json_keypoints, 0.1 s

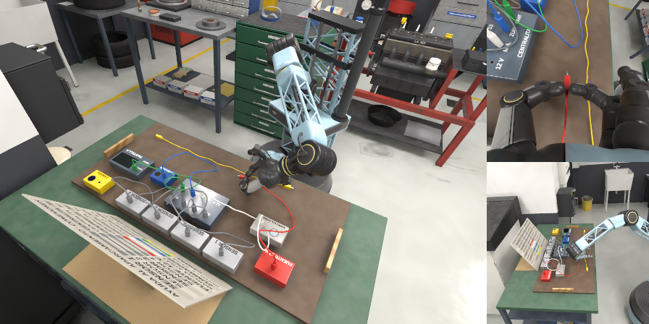R 704 404 58, 29 -66 -69, -85 -51 12, 5, tips 0 -17 158, 30 97 175, 0 12 160, -30 106 171. Base. Camera 1082 889 704, -44 -58 -68, -83 56 5
{"arm": {"points": [668.7, 483.4, 140.8, 714.6, 410.2, 56.6, 693.2, 397.5, 59.7], "thumb": [0.0, -16.6, 157.5], "index": [30.3, 97.4, 175.4], "middle": [0.0, 11.8, 160.1], "ring": [-30.3, 106.3, 171.4]}, "base": [0.0, 0.0, 0.000]}

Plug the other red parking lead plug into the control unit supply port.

{"arm": {"points": [669.3, 483.6, 142.4, 713.1, 408.9, 58.7, 696.0, 398.8, 61.1], "thumb": [0.0, -10.4, 154.3], "index": [30.3, 94.0, 176.5], "middle": [0.0, -0.2, 153.7], "ring": [-30.3, 107.3, 170.4]}, "base": [0.1, 0.0, 0.000]}
